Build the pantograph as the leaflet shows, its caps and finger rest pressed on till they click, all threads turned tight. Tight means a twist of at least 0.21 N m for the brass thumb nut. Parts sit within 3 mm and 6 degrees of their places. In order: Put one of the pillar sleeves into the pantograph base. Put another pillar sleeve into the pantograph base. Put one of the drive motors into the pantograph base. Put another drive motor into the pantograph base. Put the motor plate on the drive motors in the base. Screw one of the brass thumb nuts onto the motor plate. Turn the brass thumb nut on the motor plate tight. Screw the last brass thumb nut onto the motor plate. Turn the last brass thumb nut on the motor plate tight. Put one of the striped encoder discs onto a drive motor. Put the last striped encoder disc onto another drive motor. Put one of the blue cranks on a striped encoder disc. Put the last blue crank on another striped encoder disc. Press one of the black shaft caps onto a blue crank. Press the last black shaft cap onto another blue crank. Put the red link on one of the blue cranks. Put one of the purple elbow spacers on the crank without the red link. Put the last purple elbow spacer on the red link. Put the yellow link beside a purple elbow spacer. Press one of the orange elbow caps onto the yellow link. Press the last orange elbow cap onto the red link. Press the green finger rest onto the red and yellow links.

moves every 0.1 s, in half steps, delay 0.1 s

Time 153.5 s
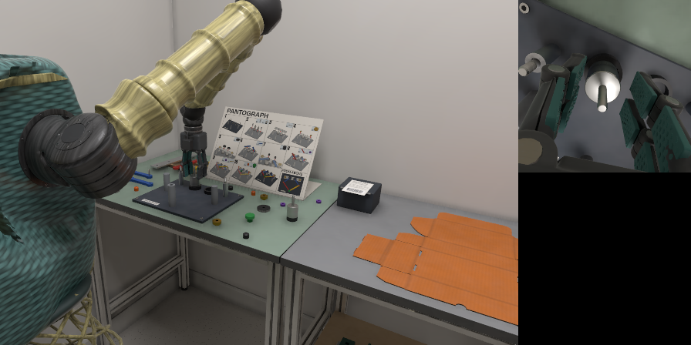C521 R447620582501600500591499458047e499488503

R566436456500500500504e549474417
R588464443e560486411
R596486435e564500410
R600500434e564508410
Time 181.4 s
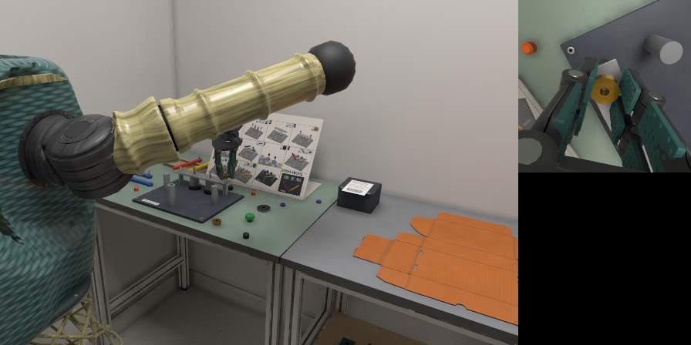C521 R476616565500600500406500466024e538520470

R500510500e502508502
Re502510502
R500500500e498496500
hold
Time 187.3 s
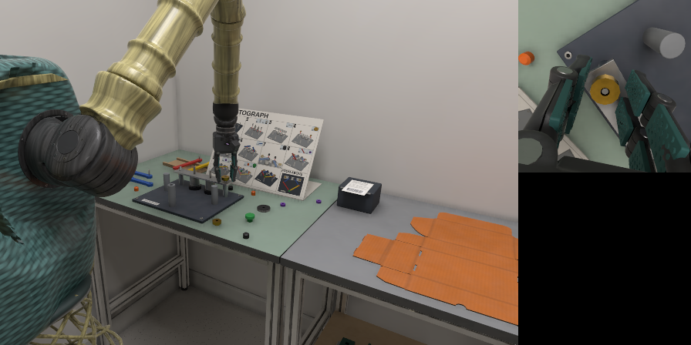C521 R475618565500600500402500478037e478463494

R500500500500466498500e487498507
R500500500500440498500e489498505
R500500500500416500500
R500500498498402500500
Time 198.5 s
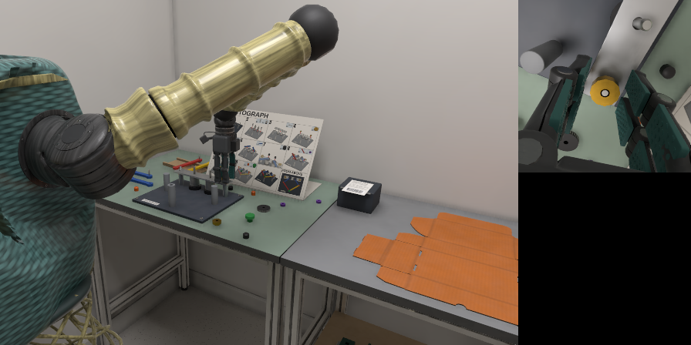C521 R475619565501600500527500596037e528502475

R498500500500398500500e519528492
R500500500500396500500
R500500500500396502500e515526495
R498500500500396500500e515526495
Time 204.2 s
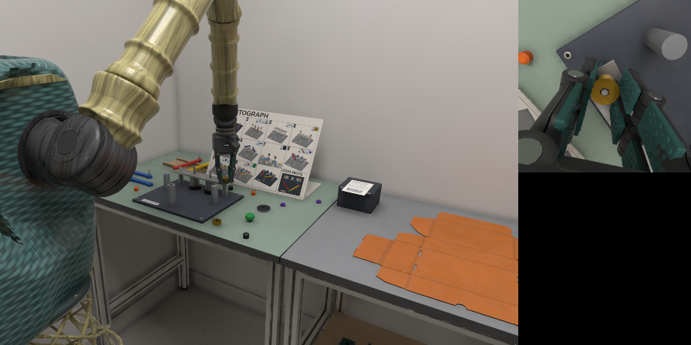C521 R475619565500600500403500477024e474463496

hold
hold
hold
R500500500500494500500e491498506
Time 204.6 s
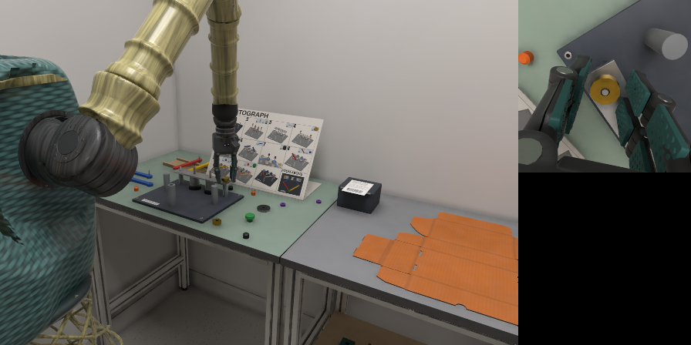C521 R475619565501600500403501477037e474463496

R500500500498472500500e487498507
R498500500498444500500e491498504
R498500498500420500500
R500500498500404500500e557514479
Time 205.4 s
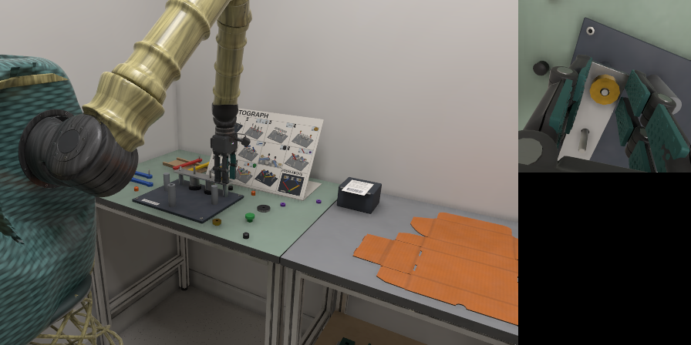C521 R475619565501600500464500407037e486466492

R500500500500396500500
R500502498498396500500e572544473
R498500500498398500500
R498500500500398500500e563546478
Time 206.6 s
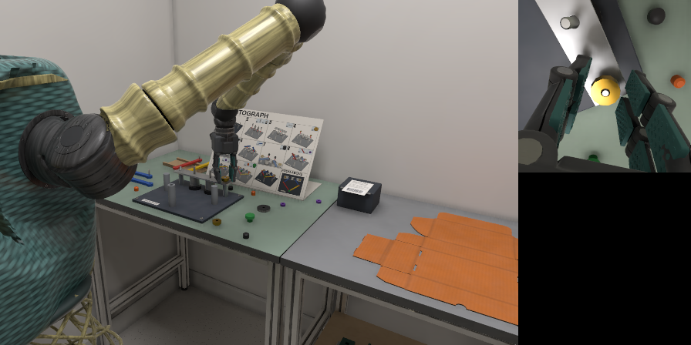C521 R475619565501600500592499540037e522493478

R498500500500396500500
R500502500500398500500e524534490
R500500500500398500500
R500500500500396500500e521532491
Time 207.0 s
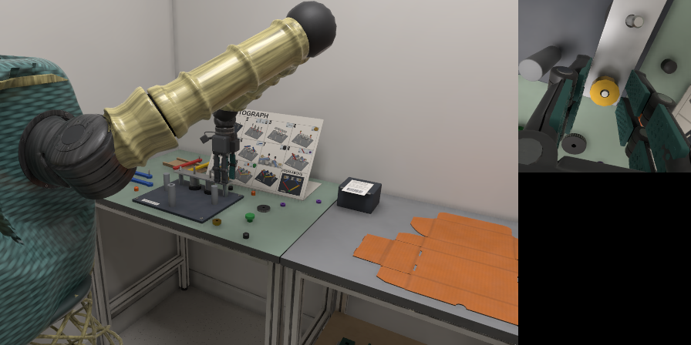C521 R475619565501600500537500593037e528501476

R498500500500396500500
R500500500500396500500e517528494
R500500500500396500500
R498500500500396500500e515526495
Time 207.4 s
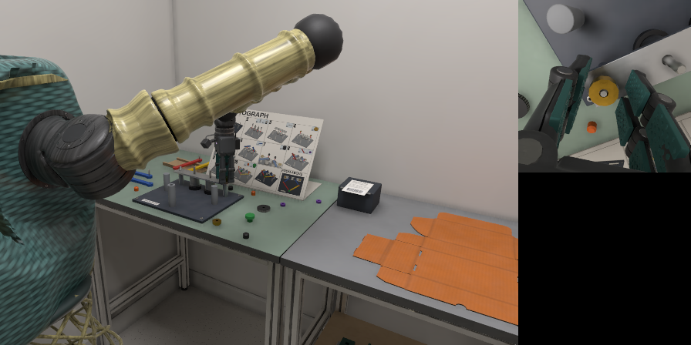C521 R475619565501600500460501592037e532507474

R498500500500396500500
R500500500500398500500e513524493
R500500498498396500500
R500500498498398500500e511524495
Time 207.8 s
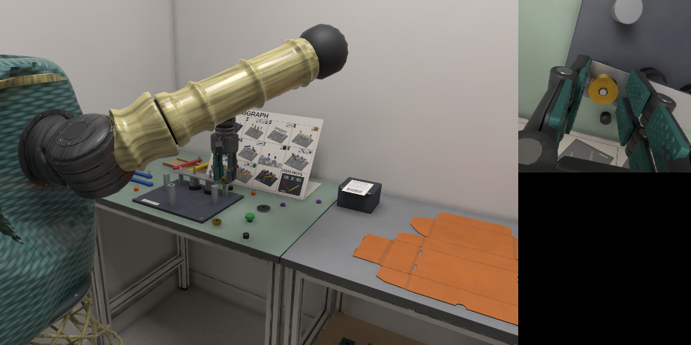C521 R475619565501600500407501537037e535512473

R498498502500412500500e515534495
R498500500500432500500
R500500500500460500500
hold
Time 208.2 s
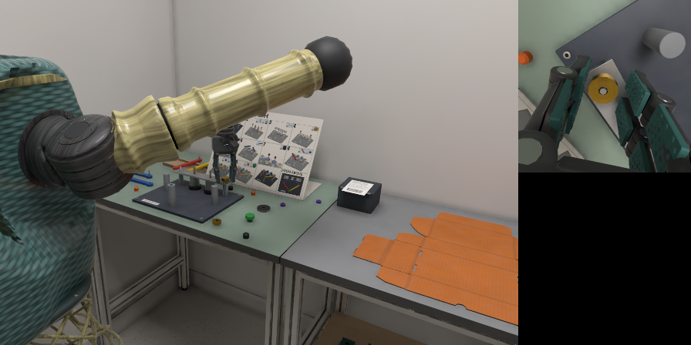C521 R475619565501600500403501478037e537518472

R498500500500498500500
R498500500500500500463
hold
hold
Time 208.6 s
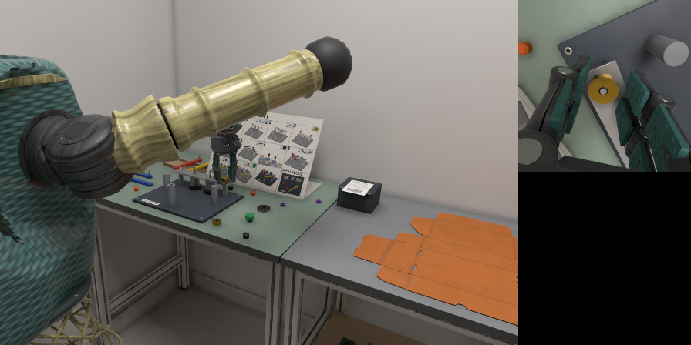C521 R475619565501600500406501466037e537518472

hold
hold
hold
R498498498500528502500e502502498
R498498498500560502500
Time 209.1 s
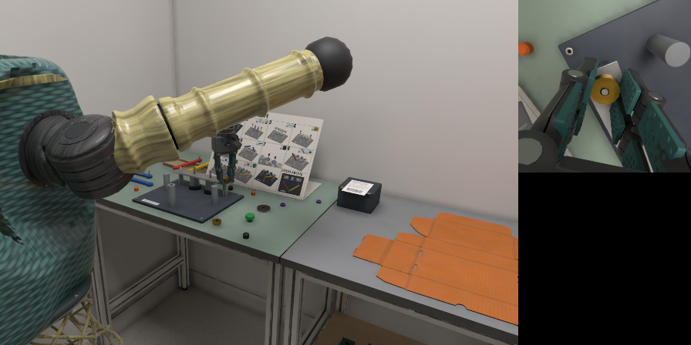C521 R475619565501600500406501466024e537518472

R498498498500584500500e496490501
R496498499500596500500
R496498499500604500500e493484504
R496498499500604500500
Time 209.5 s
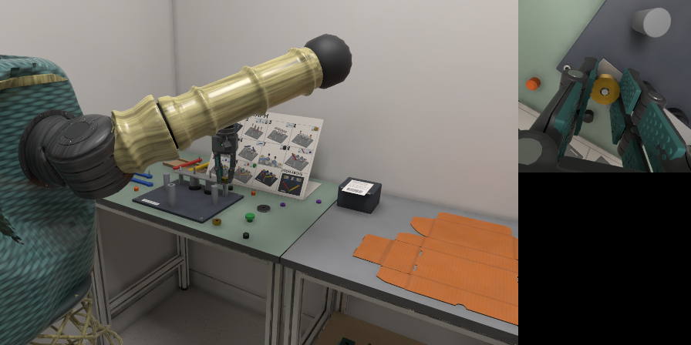C521 R476619565501600500403501522024e536516472

R496498499500606500500e491482504
R496498499500606500500
R496498499500604500500e488474503
R496498499500606500500e487476505
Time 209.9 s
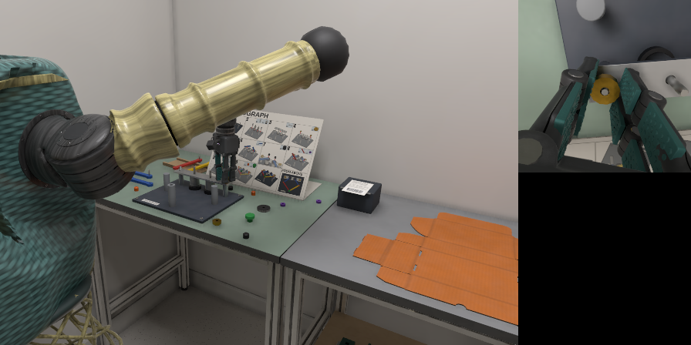C521 R476619565501600500447501585024e534512473

R496498499500606500500
R496498499500606500500e485474505
R494498499500606500500e485476507
R494498499500604500500e483472508
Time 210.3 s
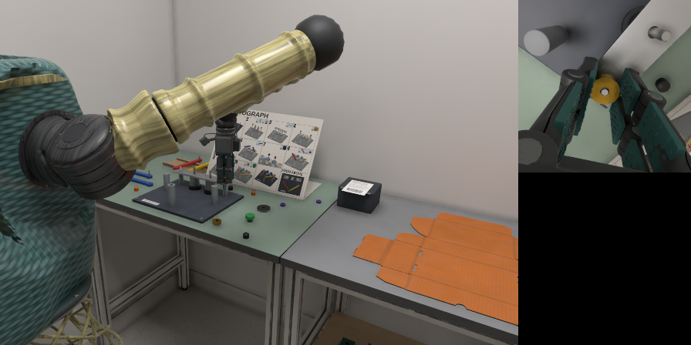C521 R476619565500600500522500598024e531506474

R494498501500606498500e480470511
R496500501500606498500
R496500501502604500500e476466510
R496500501502606500500e476466510
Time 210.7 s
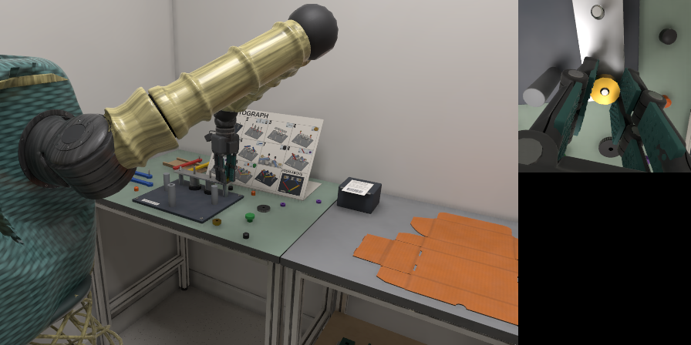C521 R476619565501600499584500554024e527500476

R496500501502606500500
R496500501500606500500e468462513
R496500501500604498500e468464513
R496500501500604498500
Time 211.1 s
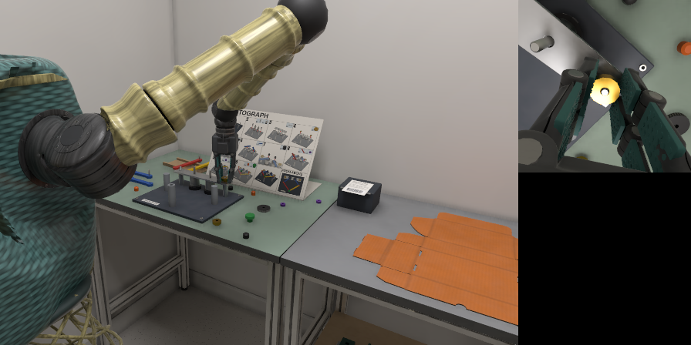C521 R475619565500600500598500478024e522493478

R498500500500606498500e457456518
R498500500500606498500
R498500500500606498500e449454520
R498500500500606498500
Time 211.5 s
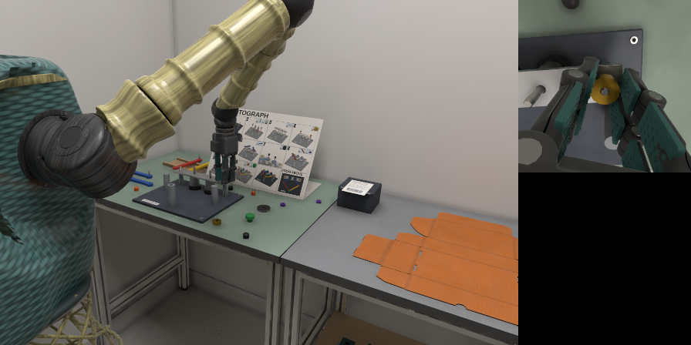C521 R475619565500600500554500416024e513484481

R498500500500604498500e440454524
R498500500500604498500
R500500500500602500500e432458526
R500500500500604498500e430460526
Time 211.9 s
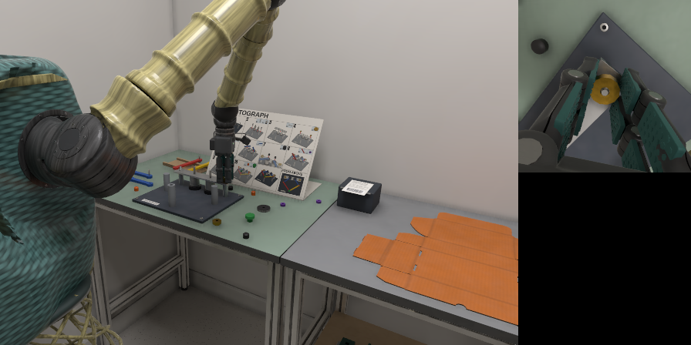C521 R475619565501600500478500402024e501474486

R500500500500604498500
R500500498500602498500
R500500498500588498500e404464536
R500500498500570498500e398468537
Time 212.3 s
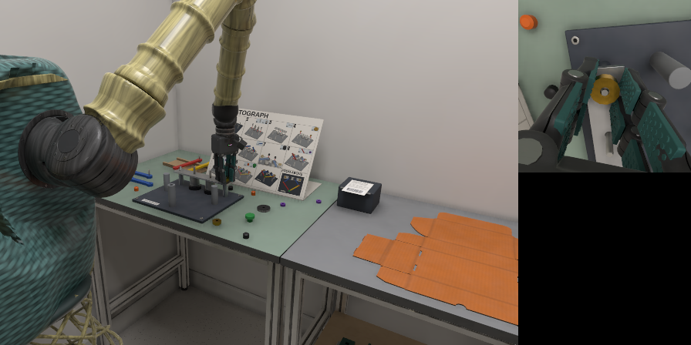C521 R475619565500600500416500446024e485467492

R500498498500540498500
R500500500500500500500e500500500
hold
hold
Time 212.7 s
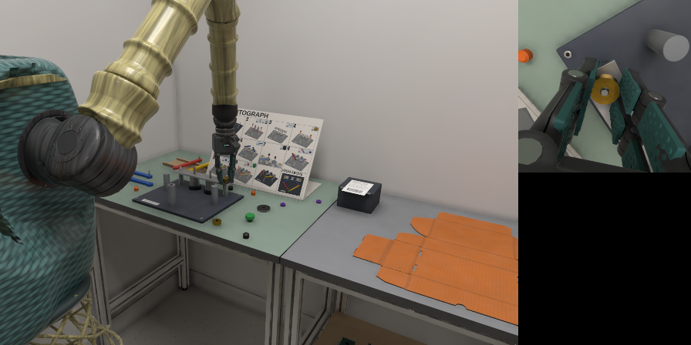C521 R475619565500600500404501473024e474463496

hold
hold
R500500500500496500516
hold
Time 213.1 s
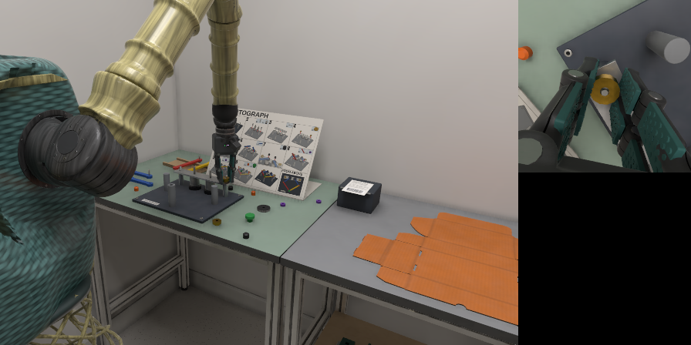C521 R475619565500600500404500471024e475463496

hold
hold
hold
hold
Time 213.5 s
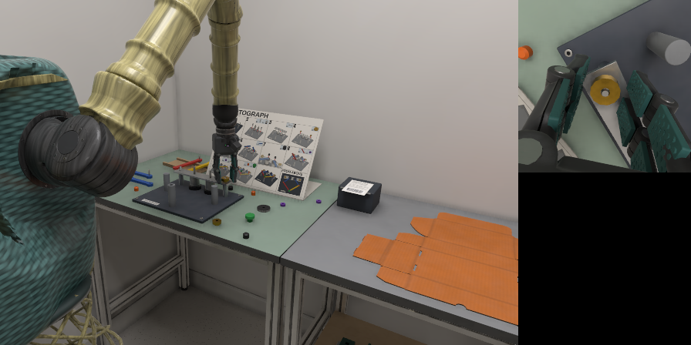C521 R475620565500600500405500470040e475463496

R498484500e487490495
R500470498500496500500e473478490
R499464494500478500500e470474484
R499466486500454500500e477474479
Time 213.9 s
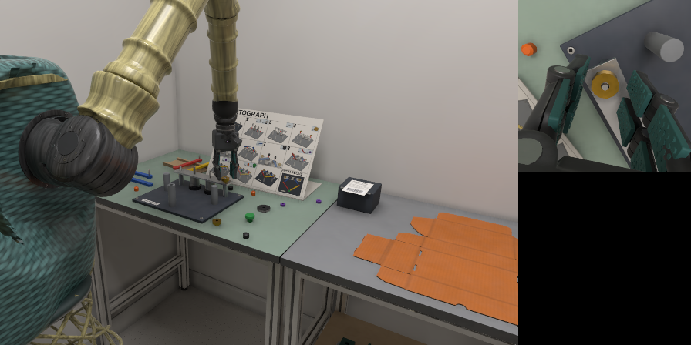C521 R475616565500600501405500469040e472461495

R499474476500434500500
R497482468500422500504
R498488464500416500500e562500449
R497494462500414500500e569508450
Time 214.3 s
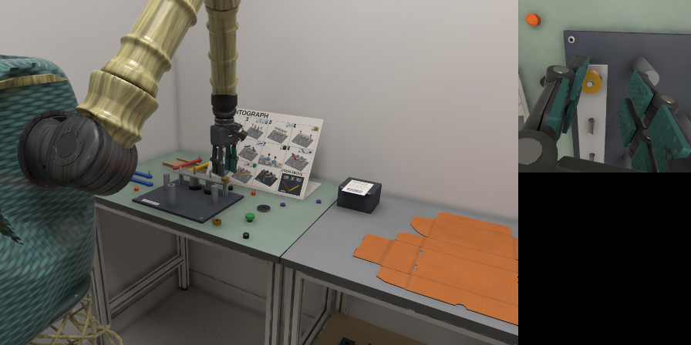C521 R475610559500600501434501425044e474457487

R497498462500414500500e567512452
R497502462500416500500e566516456
R497504462500416500500e566520456
R496506462500416500500e564524459
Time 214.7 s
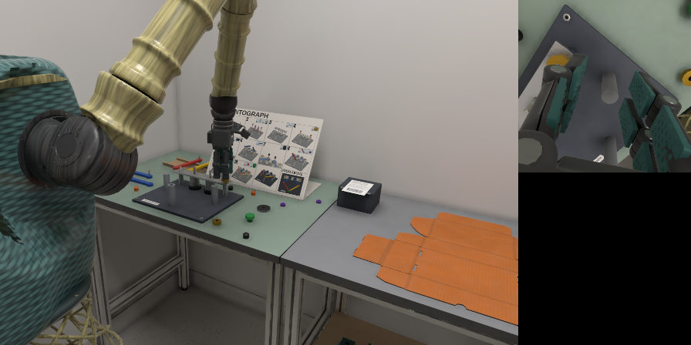C521 R475610551500600501493501400044e488459477

R497508460500416500500e563526459
R497506462500416500500e561528460
R497508462500416498500e559532460
R496508462500416498500e557534461
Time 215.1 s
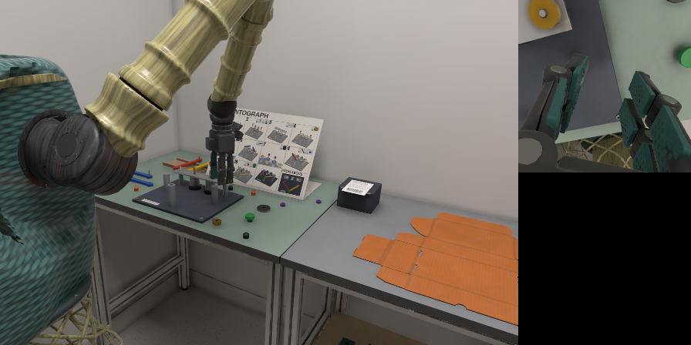C521 R474611542500600501555501416044e502464467

R496508462500416500500e555536461
R497510462500416500500e551534462
R497512462500416500500e547536465
R497512462500416498500e543536466
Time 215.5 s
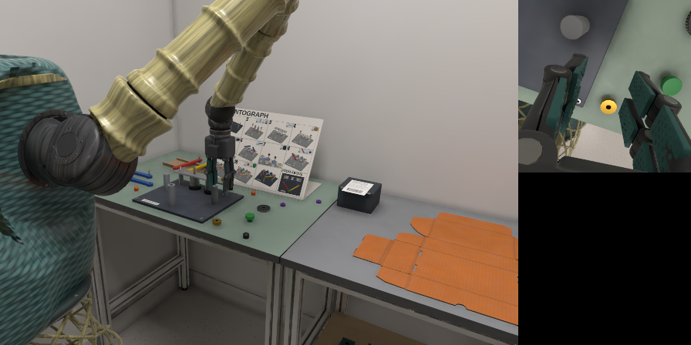C521 R474613535500600501591501458044e514471458

R496512464500414498500e542536466
R496512464500416500500e538534467
R496514464498416500500e534532470
R498516464500416498500e531532475
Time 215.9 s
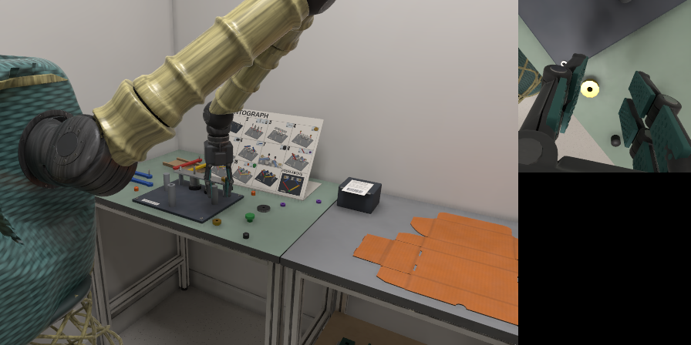C521 R473616527500600501598500521044e523479451

R496520466500414498500e530532477
R497522470500418500500e525530484
R498528474500432500500e521528491
R499530480500448500500e515524501
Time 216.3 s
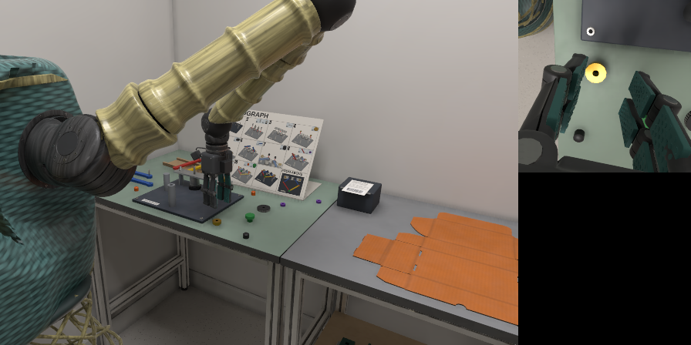C521 R473621519500600501561499579044e529486446

R497534486500472500500e509520512
R496532493e504516520
R498520498
R500506500
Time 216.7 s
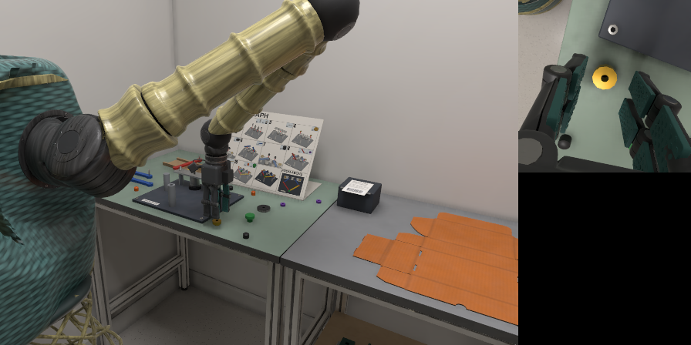C521 R473627517500600501546499589044e531490448

hold
hold
R498506500
R498514500500502500500
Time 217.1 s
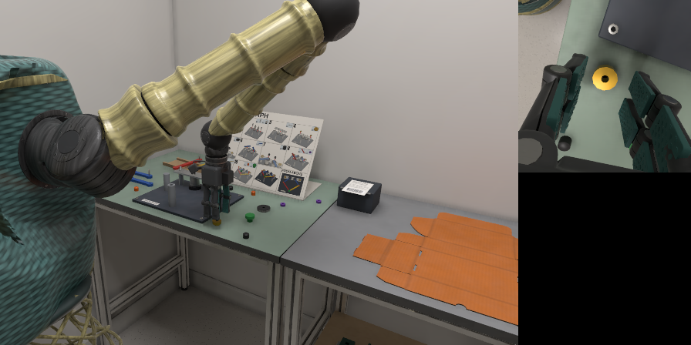C521 R473628517500600501546499589044e532491448

R500522502
R500528500
R500526500
R500518500
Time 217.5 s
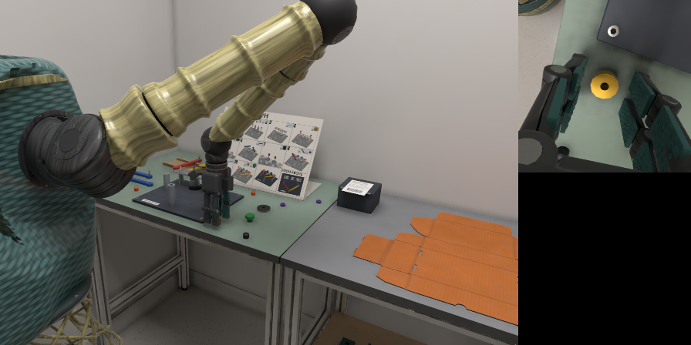C521 R473633517500600501547499588044e532493452

hold
hold
hold
R500500500500502500460
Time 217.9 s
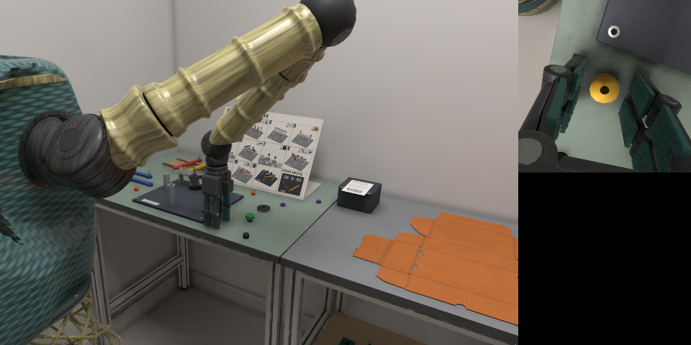C521 R473635517500600501547499588044e532494454

R500500500500502500460
R498500500500500500460
R498500500500500500474e502504502
Re504504499
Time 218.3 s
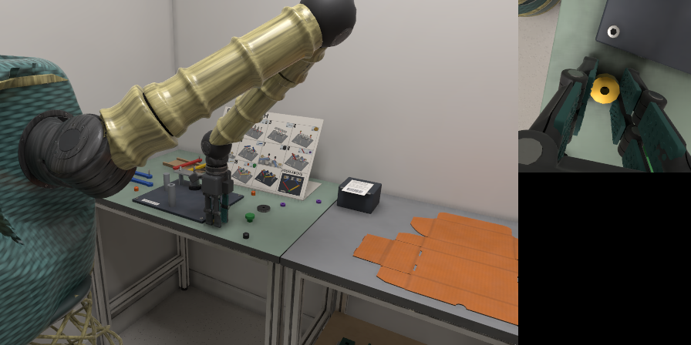C521 R473635517500600501548499588025e532494454

hold
hold
hold
R500484500
R498464502500494500500
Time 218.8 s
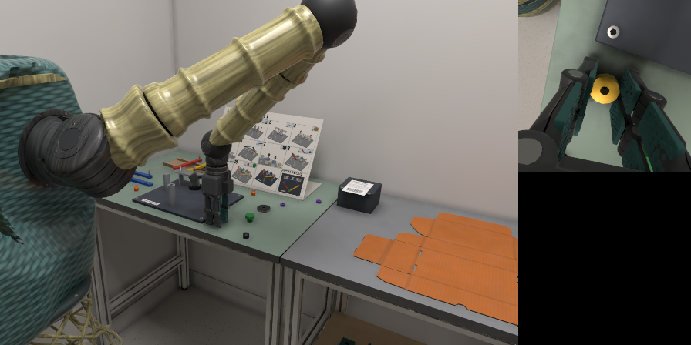C521 R473635517500600501548499588024e532494454

R491442514500474498500e490476476
R482430529500452498500e488476484
R474436547500434500500e485480507
R469448560500426500500e484488530
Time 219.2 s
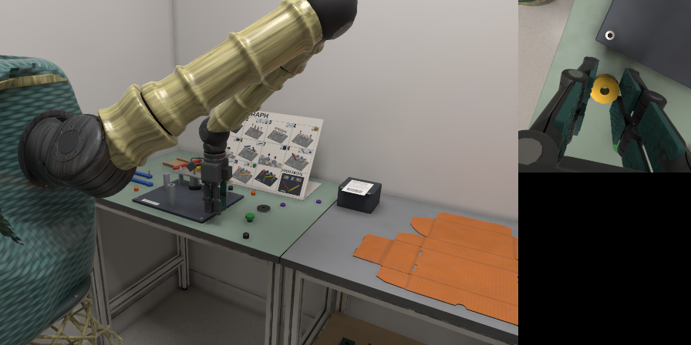C521 R471624520501600501530499595024e530489449

R463462570500422500500e483498551
R459470575500420500500e483504559
R460476577500420500500e484510565
R460478577500420502500e485514563
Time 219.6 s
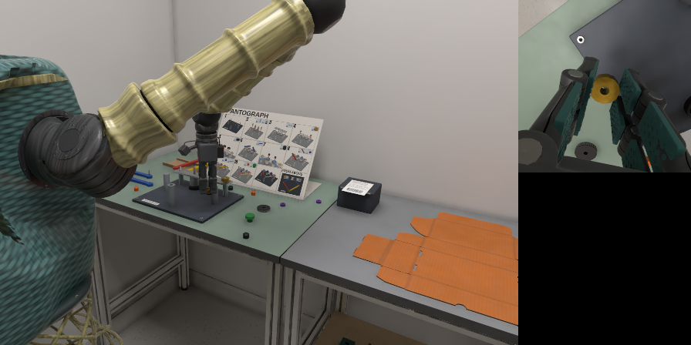C521 R463615534501600500473500596024e526488459

R458480575500422502500e485516563
R458480575500422502500e484520563
R458480577500422502500e483520561
R460480577502422502500e481522560
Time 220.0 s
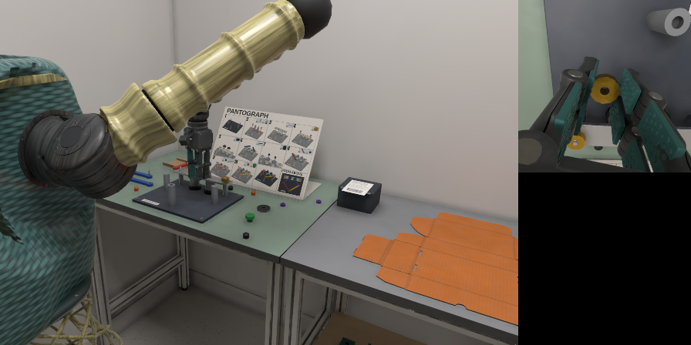C521 R454610551500600500423501564024e523491474

R458480577502420500500e479524562
R458480575502420500500e479526560
R458480575500422500500e477526561
R459482575500422502500
